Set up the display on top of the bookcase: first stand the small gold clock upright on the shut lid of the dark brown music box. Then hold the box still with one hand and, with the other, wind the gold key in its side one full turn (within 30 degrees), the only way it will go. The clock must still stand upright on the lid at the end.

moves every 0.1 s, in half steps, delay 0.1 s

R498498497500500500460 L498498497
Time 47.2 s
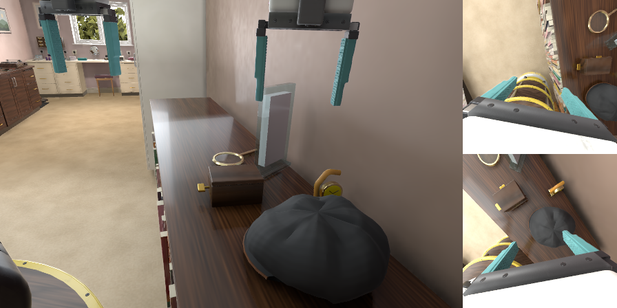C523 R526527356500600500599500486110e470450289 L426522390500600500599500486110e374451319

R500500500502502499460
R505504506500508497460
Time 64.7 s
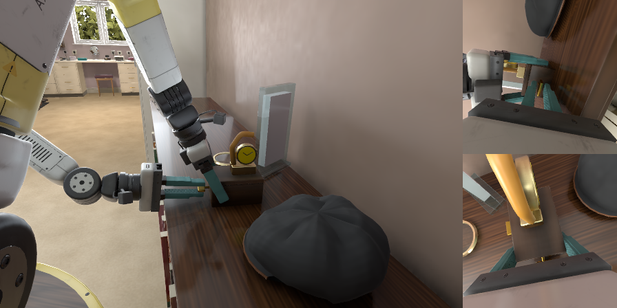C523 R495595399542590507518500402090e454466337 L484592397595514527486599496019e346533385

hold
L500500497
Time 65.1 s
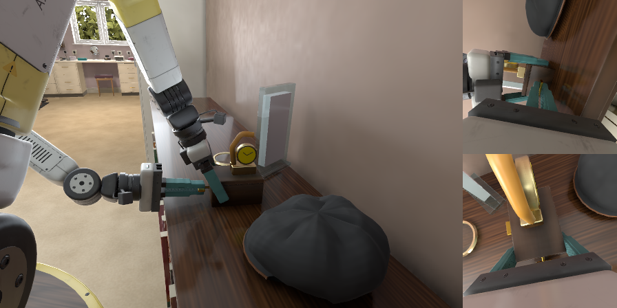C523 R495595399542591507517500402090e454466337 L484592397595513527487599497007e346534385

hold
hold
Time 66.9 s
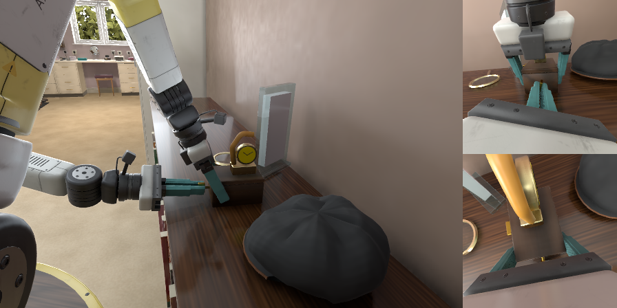C523 R495595399542591508519500402090e454466337 L484592397596515526522520405006e333561380

R499498498 L498500501397480469500e493580473
L500500500399480470500e497576472
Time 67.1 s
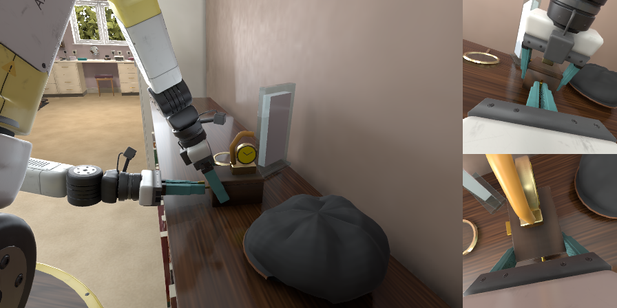C523 R495595399542590508519500402090e454466337 L484592397596515525528479406007e332569378

L498500501399480470500e499574471
L498500501399480470500e503572470
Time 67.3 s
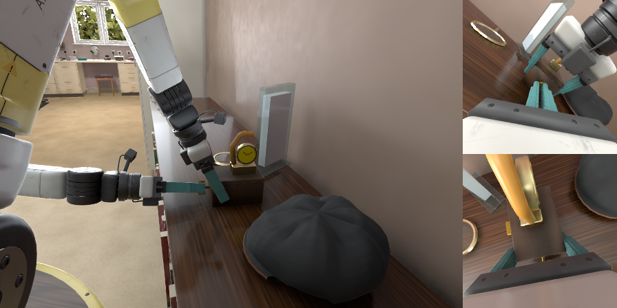C523 R495595399542591508519499402090e455466337 L484592397596514525529443423008e331576375

L498500501397480472500e506566471
L500500500398480473500e507542482
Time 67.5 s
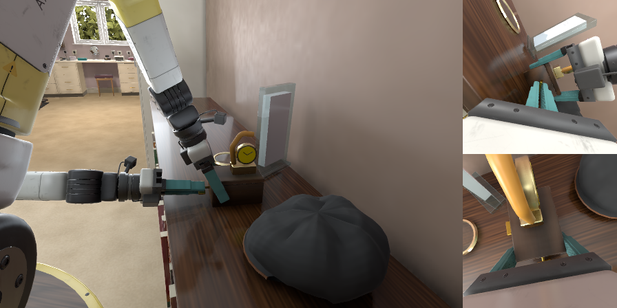C523 R495595399542591508519499402090e455466337 L484592397596513525524415453008e331583372

L500500500398482473500e505518494
L502500499397482474500e504504499
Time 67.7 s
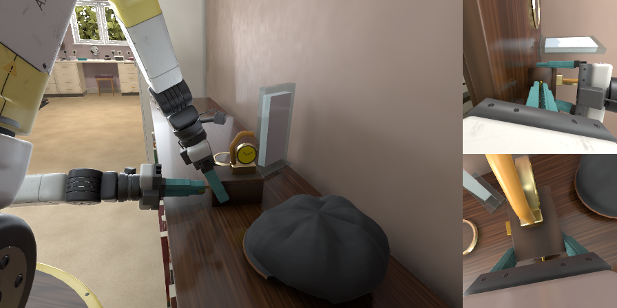C523 R495595399542591508519500402090e455466337 L483592397596513526516402490008e331588370

L502500499397484474500e505498504
L502500499397484474500e504496505
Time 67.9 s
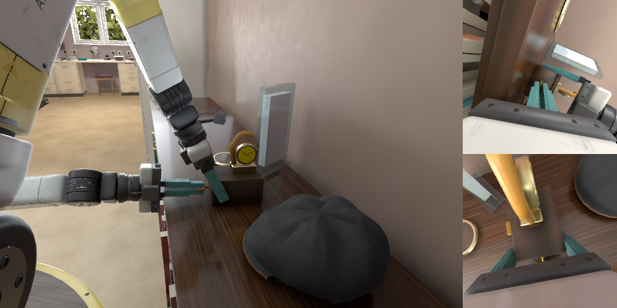C523 R495595399542591508518500402090e455466337 L483592397596512527504405530007e331589369

L502500499397484474500e505492506
L502500496398486476500e504488509
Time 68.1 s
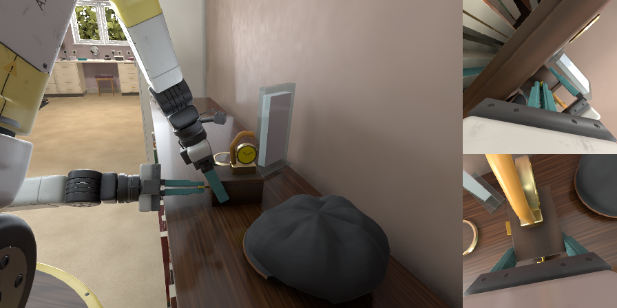C523 R495594399541591507518500402090e455466337 L483592397596512527495417556006e331590368

L502500499398484476500e505492506
L502500499397482474500e506502501
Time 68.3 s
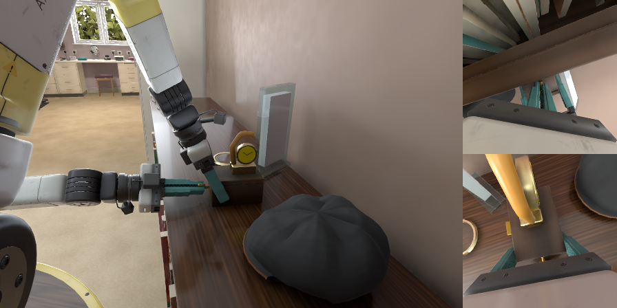C523 R495595399542591508519500402090e455466337 L483592397596513526482455587005e331589369

L502500499397482472500e505512496
L502500499397480472500e505516494
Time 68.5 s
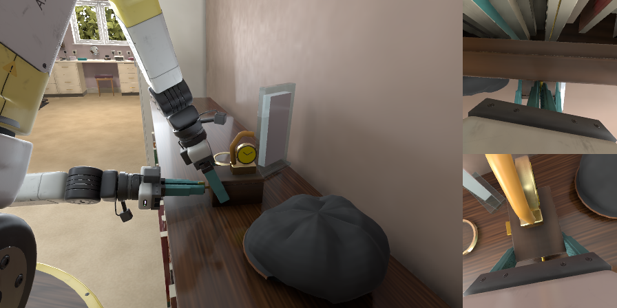C523 R495595399542591508519500402090e455466337 L483592397596515525475493597006e331587370

L502498499399480470500e506520491
L500498500397480469500e506520491
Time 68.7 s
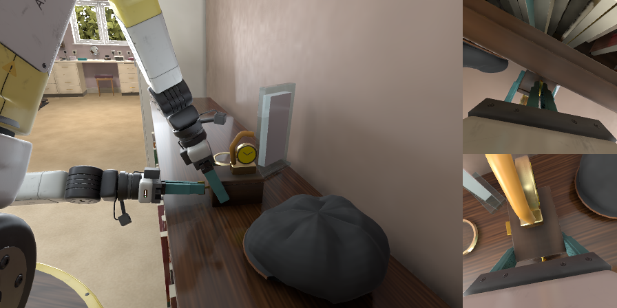C523 R495595399542591508519500402090e454466337 L483592397596515525472524593007e331587370

L500500500397480469500e506520491
L500500500403482472500e505518494
